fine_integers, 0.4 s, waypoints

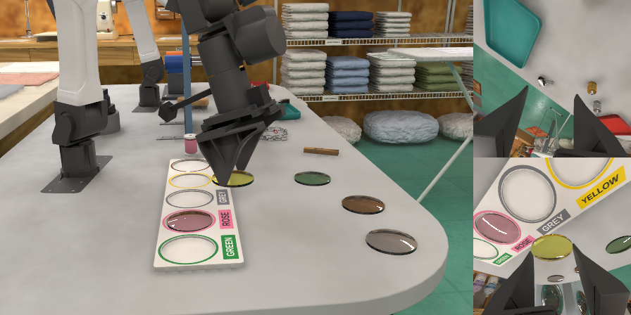R 352 -440 57, 31 -12 -94, 36 93 0, 64. L 343 305 127, 44 -5 -90, -49 83 -29, 75. Camera 392 -1111 303, -4 95 -32, 100 4 -1
35220,-44017,5656,5135,27632,-941,6391,34259,30513,12739,-7825,25965,-2531,7500

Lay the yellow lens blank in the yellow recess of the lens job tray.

29879,-37699,4952,3498,27891,-636,6083,34253,30520,12742,-7826,25964,-2531,7500
